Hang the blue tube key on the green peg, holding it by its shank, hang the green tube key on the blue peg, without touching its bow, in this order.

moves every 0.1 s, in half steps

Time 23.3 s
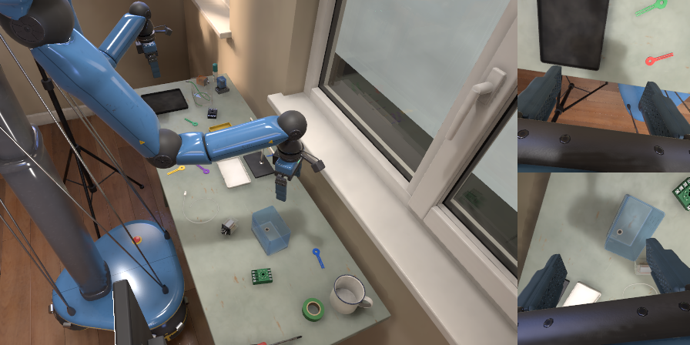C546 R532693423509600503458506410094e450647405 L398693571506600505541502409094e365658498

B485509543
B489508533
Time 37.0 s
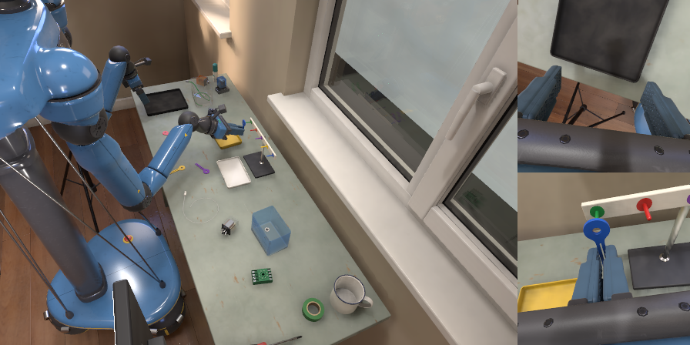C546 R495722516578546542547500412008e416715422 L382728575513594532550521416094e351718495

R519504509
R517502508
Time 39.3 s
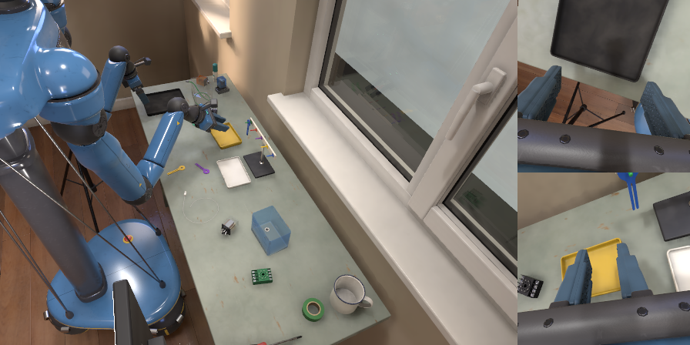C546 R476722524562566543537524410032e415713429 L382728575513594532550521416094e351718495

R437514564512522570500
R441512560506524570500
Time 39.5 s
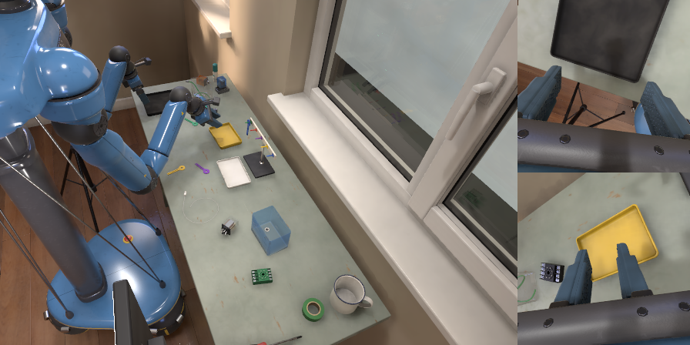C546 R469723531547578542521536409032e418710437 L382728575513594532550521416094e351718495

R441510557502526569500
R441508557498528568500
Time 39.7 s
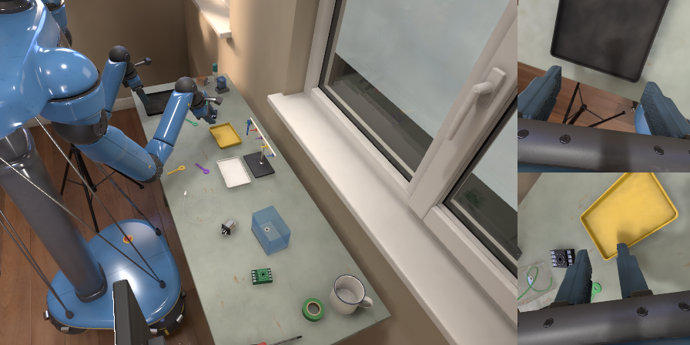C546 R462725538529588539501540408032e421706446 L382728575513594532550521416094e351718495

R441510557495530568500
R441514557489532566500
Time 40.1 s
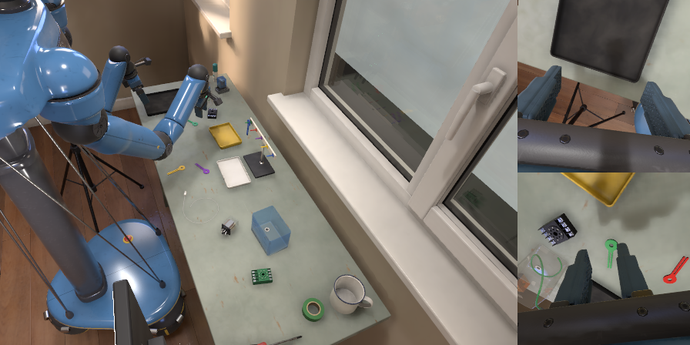C546 R448728550491595529462523410032e427694461 L382728575513594532550521416094e351718495

R446540545481526551500
R460542529486518533500
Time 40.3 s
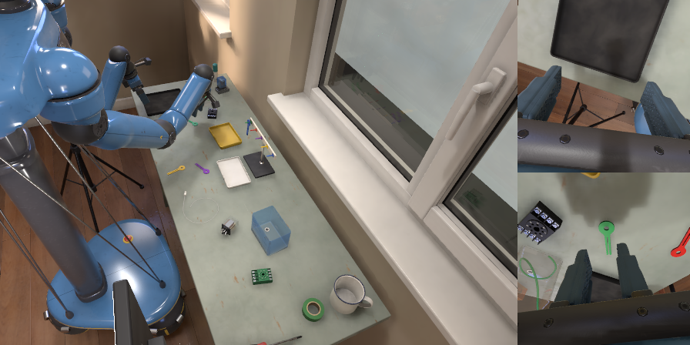C546 R442733555475594523450508414032e430687467 L382728575513594532550521416094e351718495

R475538515491512519500
R489522506496506510500
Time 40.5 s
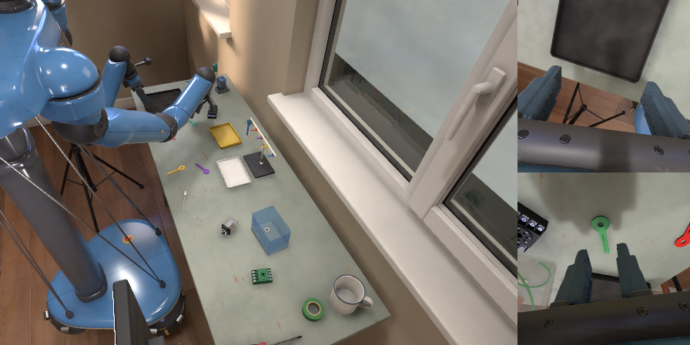C546 R439738557469593521446501416032e430684470 L382728575513594532550521416094e351718495

R497506500
hold
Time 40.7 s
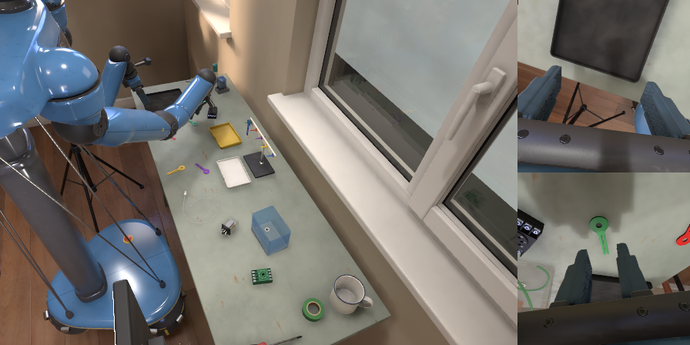C546 R439738557467592521445499416032e431683470 L382728575513594532550521416094e351718495

R500500500
R499500501
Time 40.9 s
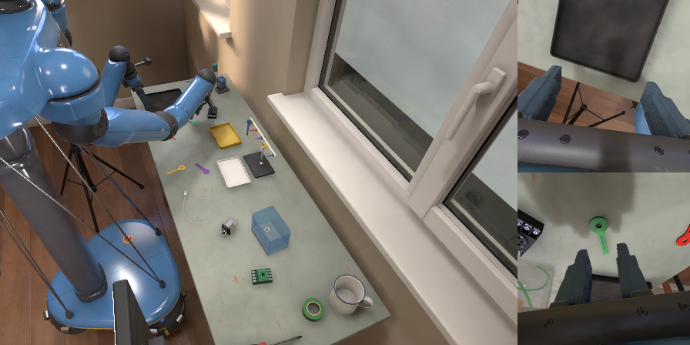C546 R439738557467592521445500416032e431683470 L382728575513594532550521416094e351718495

R493508507
R486520512
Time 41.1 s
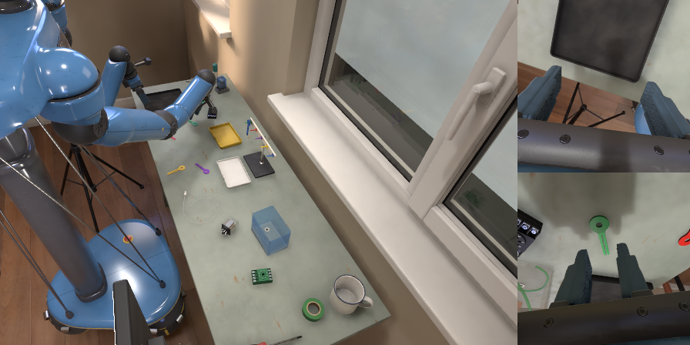C546 R438740559467592521445500416032e431683470 L382728575513594532550521416094e351718495

R482528514
R481532515501502499500
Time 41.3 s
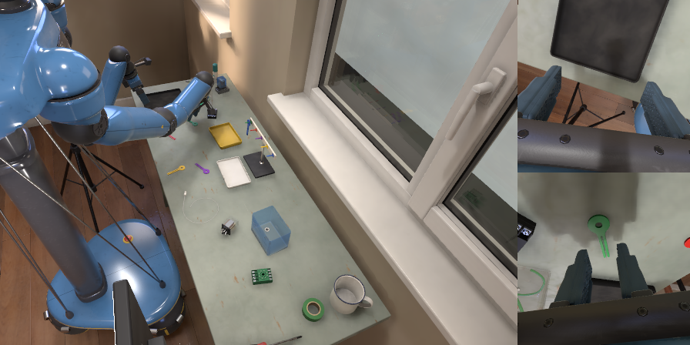C546 R436743560467592521445500416032e430681472 L382728575513594532550521416094e351718495

R484530512
R489522506
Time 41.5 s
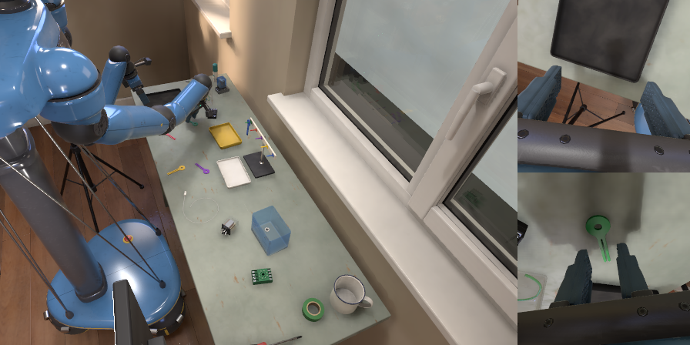C546 R434747561468592521445500417032e429680473 L382728575513594532550521416094e351718495

R493516505
R496514504
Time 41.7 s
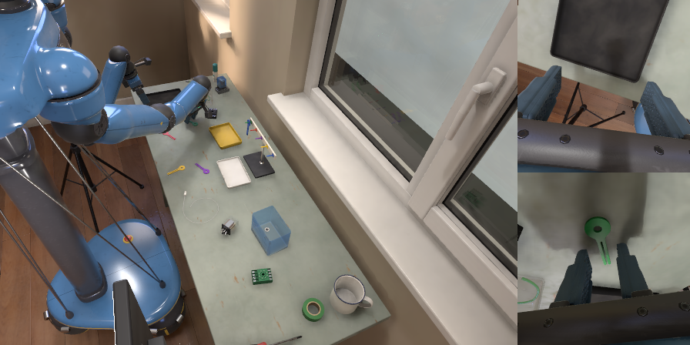C546 R433748562468592522445500417032e429679474 L382728575513594532550521416094e351718495

hold
R500500500
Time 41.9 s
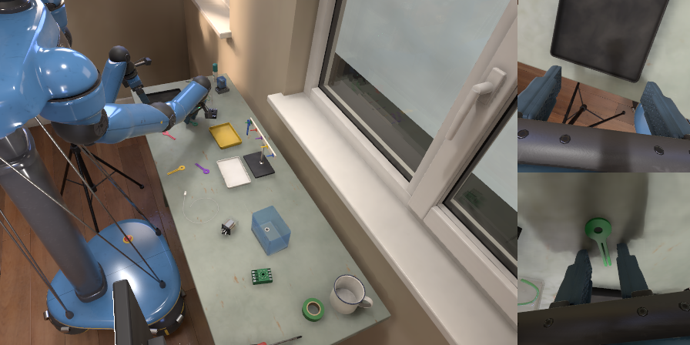C546 R433749562468592522445500417032e429678475 L382728575513594532550521416094e351718495

hold
hold
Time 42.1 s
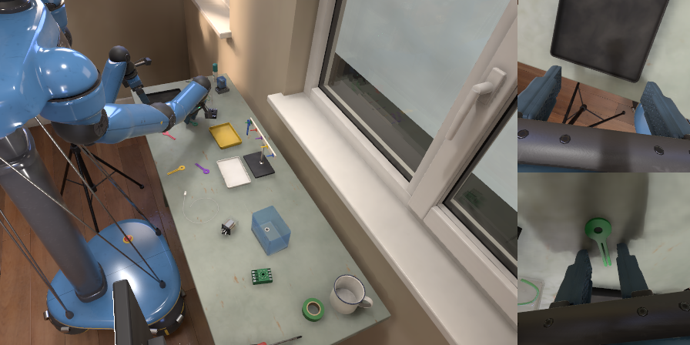C546 R433749562468592522445500417032e429679474 L382728575513594532550521416094e351718495

R499500499501500501468
hold
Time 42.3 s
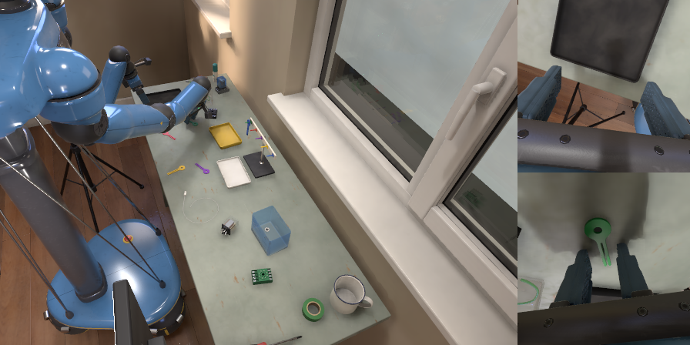C546 R433749562468592522445501417032e429679474 L382728575513594532550521416094e351718495

hold
hold
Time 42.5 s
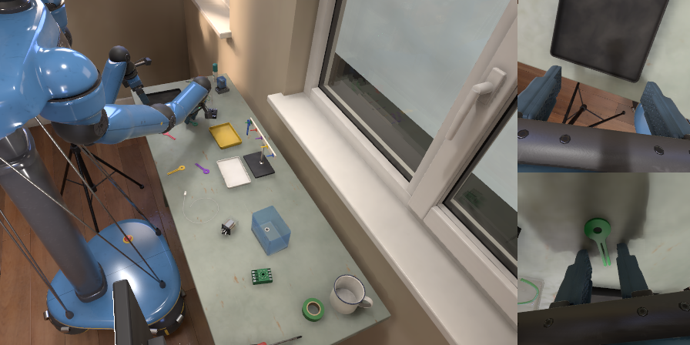C546 R433749562467592522445501417029e429679474 L382728575513594532550521416094e351718495

hold
hold
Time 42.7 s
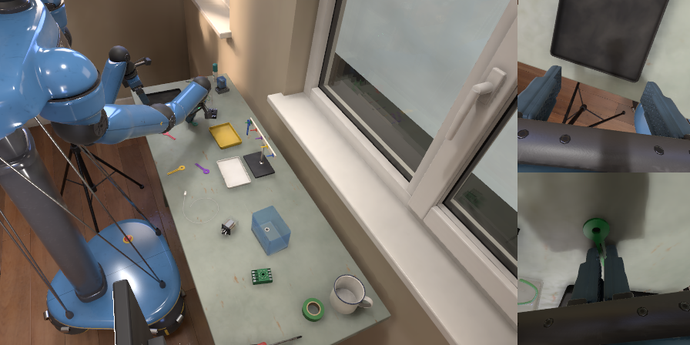C546 R433749562467592522445500417008e429679474 L382728575513594532550521416094e351718495

hold
hold
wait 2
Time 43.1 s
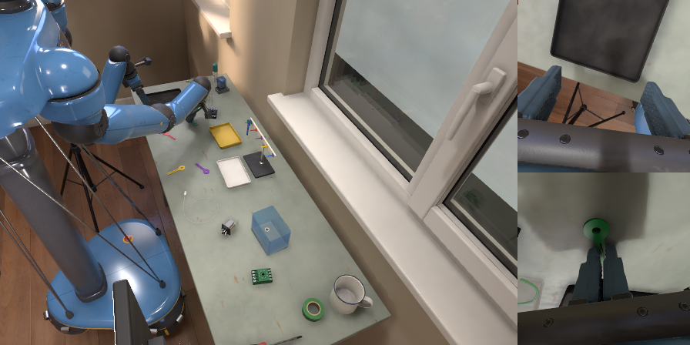C546 R433749562468592522445501417008e429679474 L382728575513594532550521416094e351718495

R500474500
R503446497500498497500
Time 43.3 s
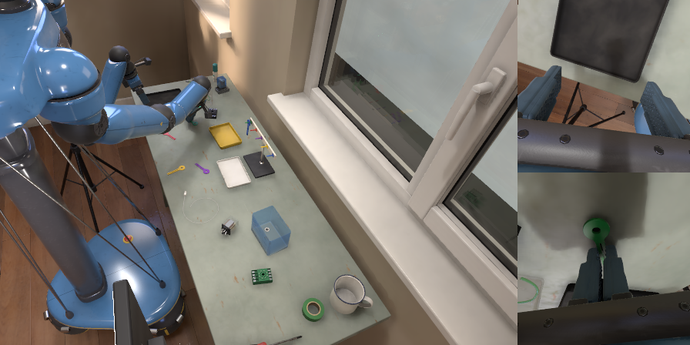C546 R433747562468592522445501417008e429680473 L382728575513594532550521416094e351718495

R512430487504494490500
R521424473506492481500
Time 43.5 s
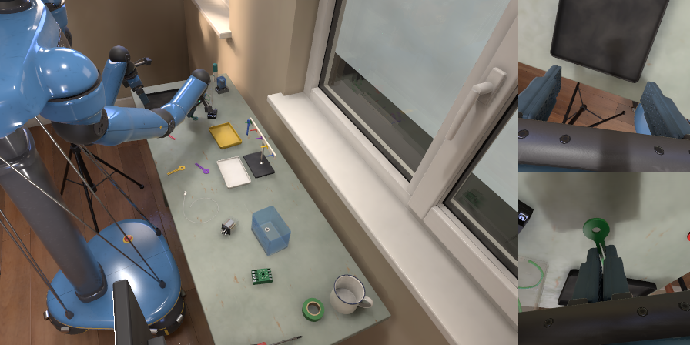C546 R434739561471593523446504416008e428684471 L382728575513594531550521416094e351718495

R538438446507488474500
R554454422508484470500
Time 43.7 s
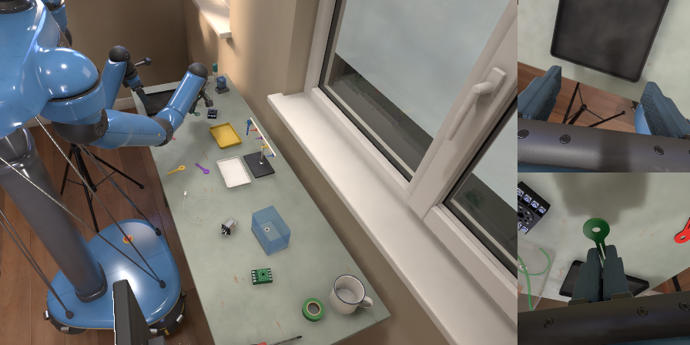C546 R438731555479595525451512414008e427690466 L382728575513594531550521416094e351718495

R565474410508482464500
R569488406508482459500
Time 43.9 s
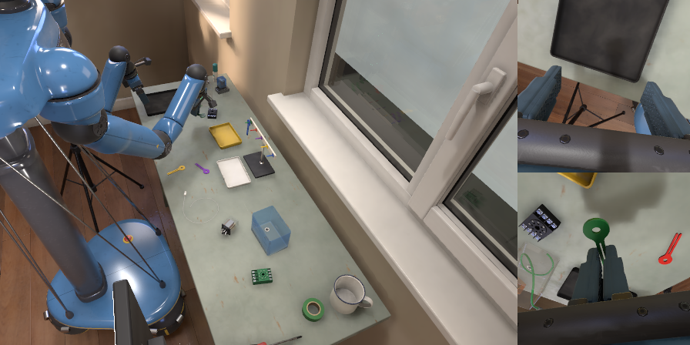C546 R445728546490596528459521411008e426697458 L382728575513594531550521416094e351718495

R572494403506480454500
R572494403505478450500
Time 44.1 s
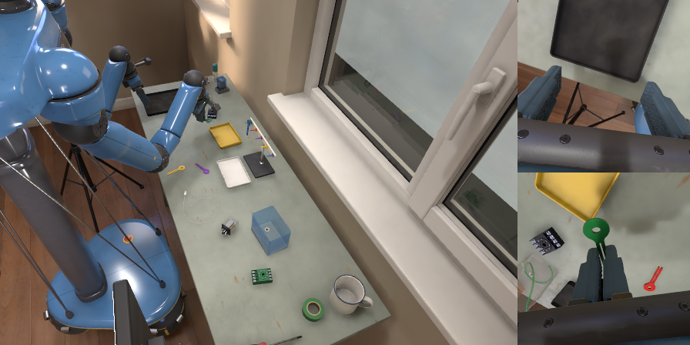C546 R453727535504595530470530410008e424703449 L382728575513594531550521416094e351718495

R574494403502478448500
R573492401499478448500
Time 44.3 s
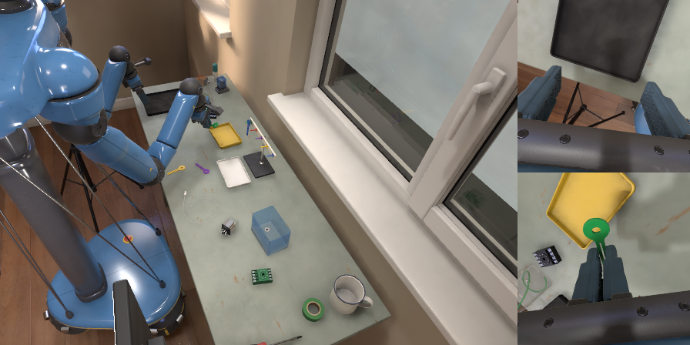C546 R461726524520592533484536408008e422709439 L382728575513594531550521416094e351718495

R573492401497480446500
R573490401493482445500
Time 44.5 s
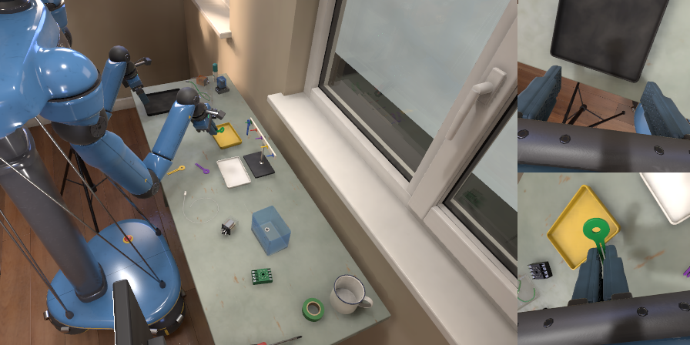C546 R469725513535587534499537407008e419713429 L382728575513594531550521416094e351718495

R573490401490482445500
R572488403489484447500
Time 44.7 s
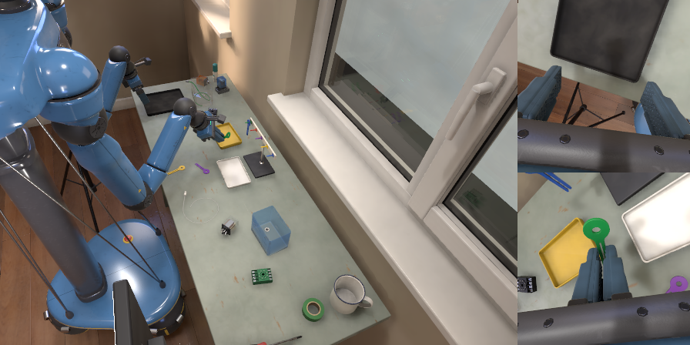C546 R477724502550580534513533406008e415716420 L382728575513594532550521416094e351718495

R570488402487486448500
R571488400486488450500
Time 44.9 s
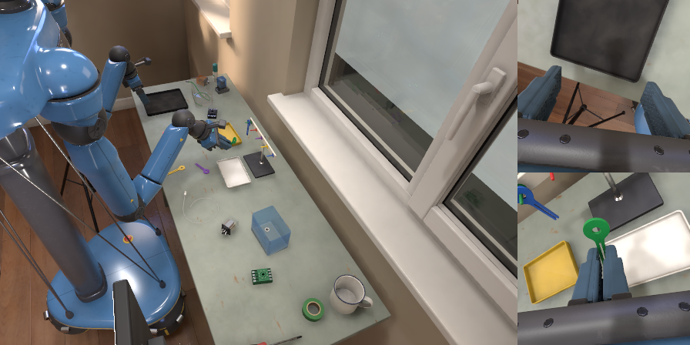C546 R485723491562570534523525406008e411717410 L382728575513594531550521416094e351718495

R573488401486490455500
R573490407485494460500
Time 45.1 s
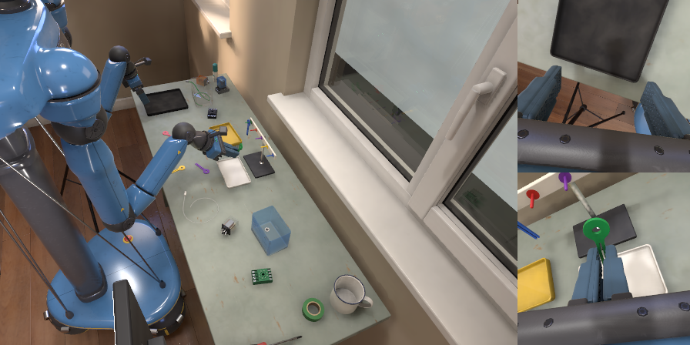C546 R493721480572561534531516406008e406718402 L382728575513594532550521416094e351718495

R577494427487496464500
R581498452489496471500
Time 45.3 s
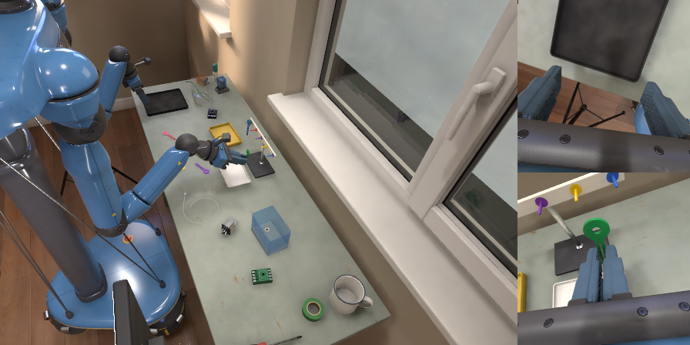C546 R501720472579552532534507406008e403717399 L382728575513594532550521416094e351718495

R570502479492498482500
R551504503495500490500
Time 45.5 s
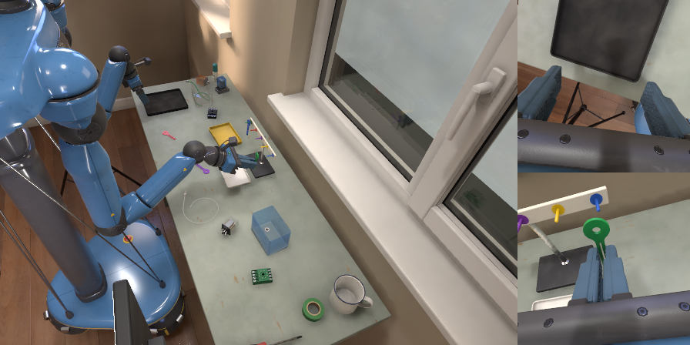C546 R509720469582547531535501406008e403717400 L382728575513594532550521416094e351718495

R527504509
hold
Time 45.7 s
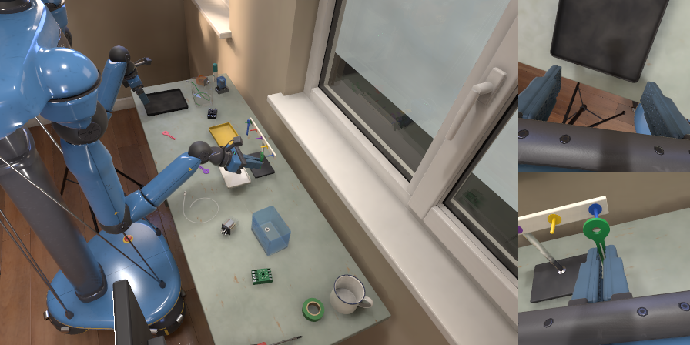C546 R512721470583546531535500406008e406718402 L382728575513594532550521416094e351718495

hold
R503502500
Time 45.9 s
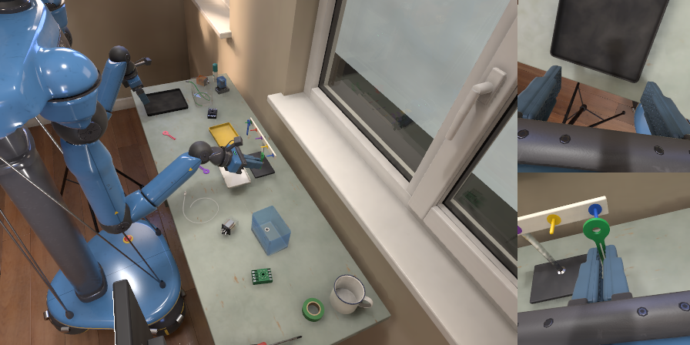C546 R512721470583546531535500406008e406718402 L382728575513594532550521416094e351718495

R509504502
R513506504
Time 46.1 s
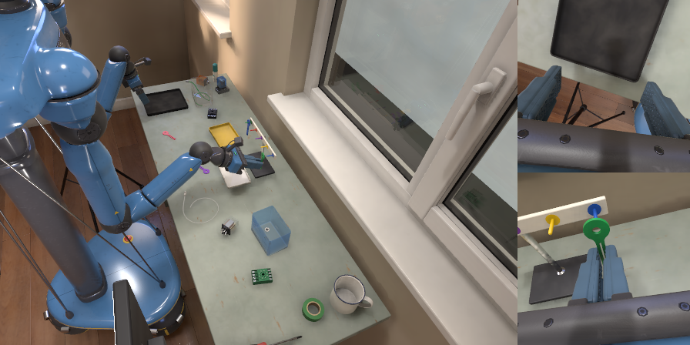C546 R513721470583546531535500406008e406718403 L382728575513594532550521416094e351718495

R517506505
R517504508
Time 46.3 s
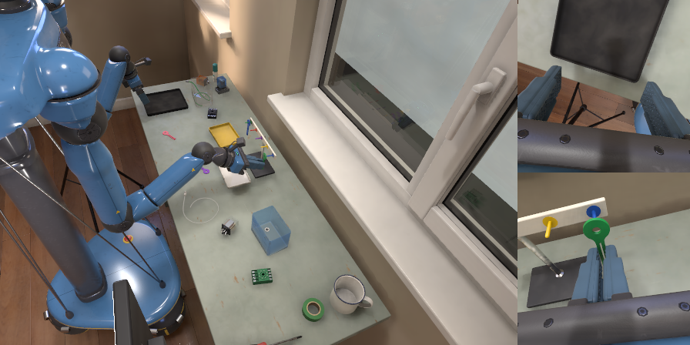C546 R515722471583546531535500406008e407718404 L382728575513594532550521416094e351718495

R516502506
R516502506
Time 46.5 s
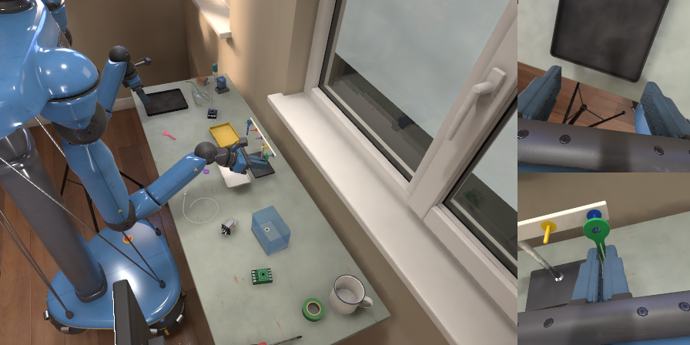C546 R517722471583546531535500406008e409718405 L382728575513594532550521416094e351718495

R515502508
R510504507
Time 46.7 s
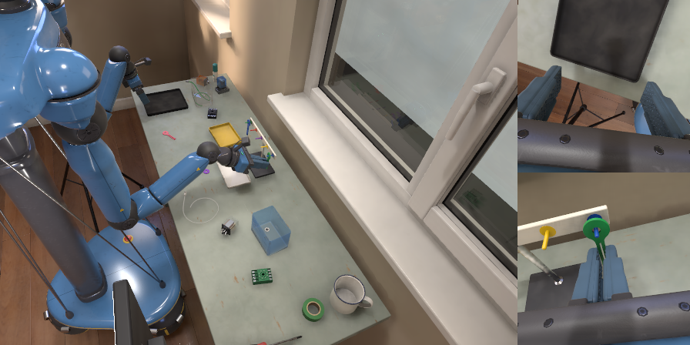C546 R519723472583546531535500406008e410717406 L382728575513594532550521416094e351718495

R507502504
hold
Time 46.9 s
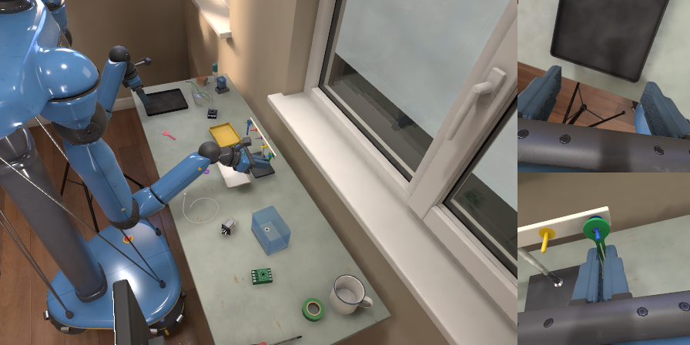C546 R520723473583546531535500406008e411717406 L382728575513594532550521416094e351718495

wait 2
R500500500500500500524
hold
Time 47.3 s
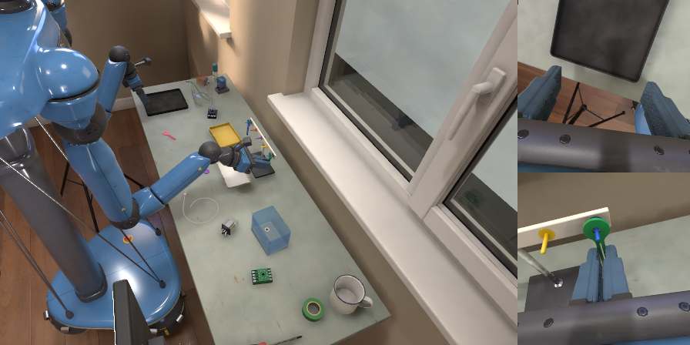C546 R520723473583546531535500406008e411717406 L382728575513594532550521416094e351718495

hold
hold
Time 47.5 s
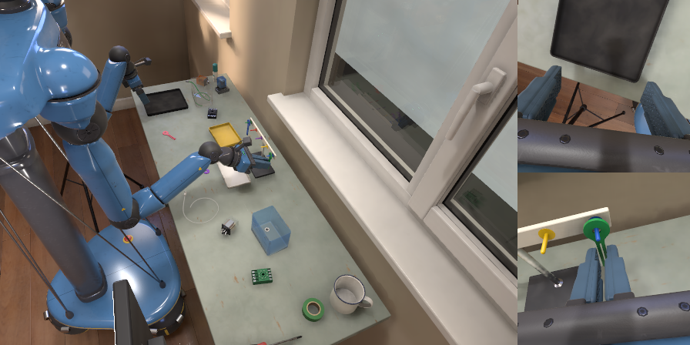C546 R520723473583546531535500406017e411717406 L382728575513594532550521416094e351718495

hold
hold
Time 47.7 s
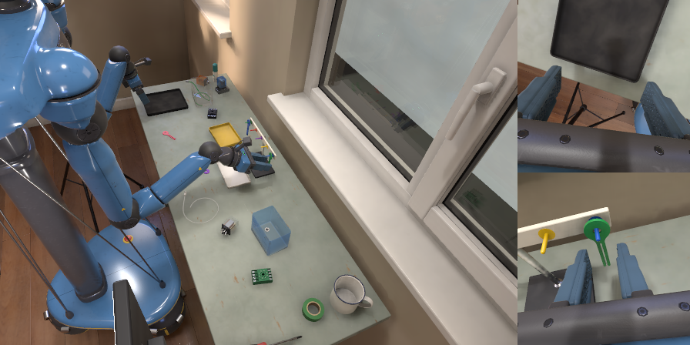C546 R520723473583546531535500406032e411717406 L382728575513594532550521416094e351718495

R488496495
R470490486
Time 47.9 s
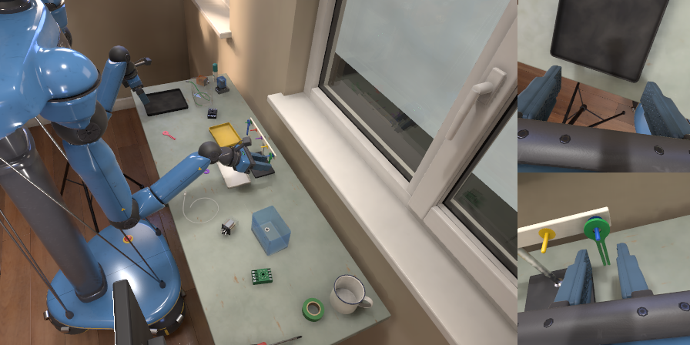C546 R519723473583546531535500406032e410717406 L382728575513594532550521416094e351718495

R449482479
R432476471
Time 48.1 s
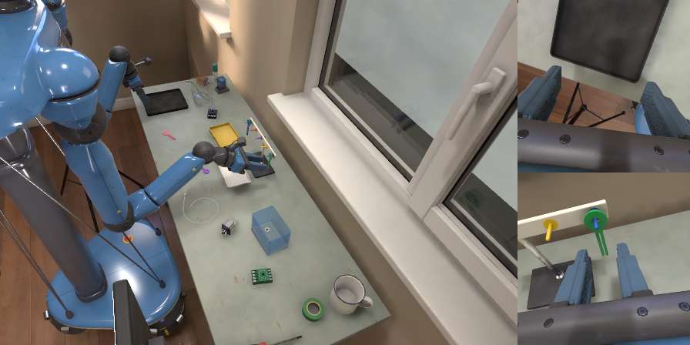C546 R513721470583546531535500406032e406718403 L382728575513594532550521416094e351718495

R422474467
R416472465
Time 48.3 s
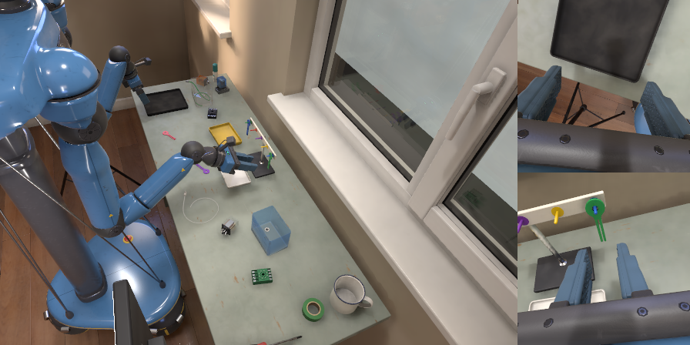C546 R505718466583546531535500406032e400717397 L382728575513594532550521416094e351718495

R423476469
R442482475
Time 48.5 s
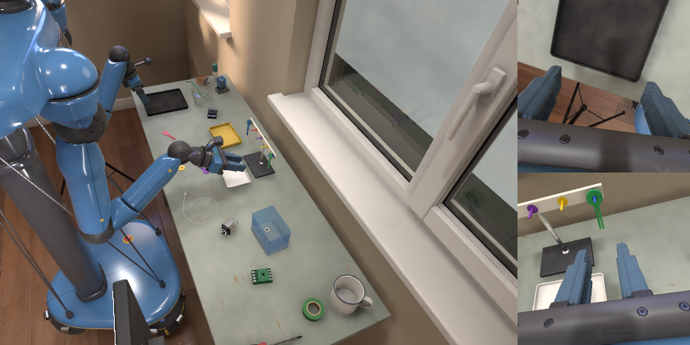C546 R496715463583546531535500406032e395716391 L382728575513594532550521416094e351718495

R465488485
hold
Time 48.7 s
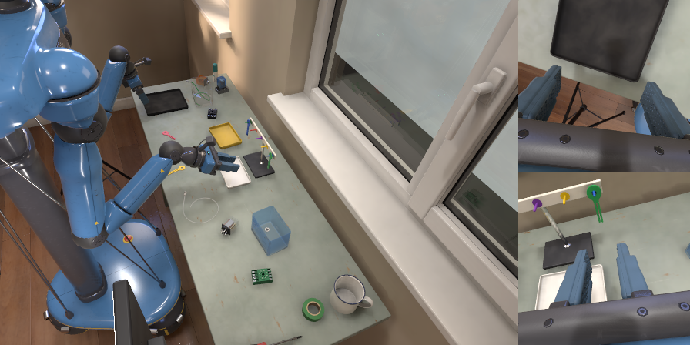C546 R491714461583546531535500406032e392715387 L382728575513594532550521416094e351718495

hold
R500500500
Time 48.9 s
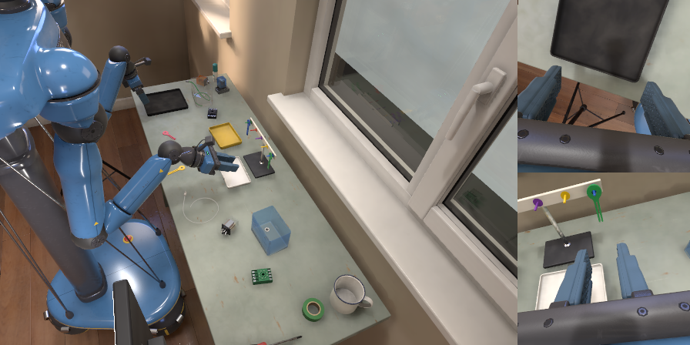C546 R491714461583546531535500406032e392715387 L382728575513594532550521416094e351718495

hold
hold
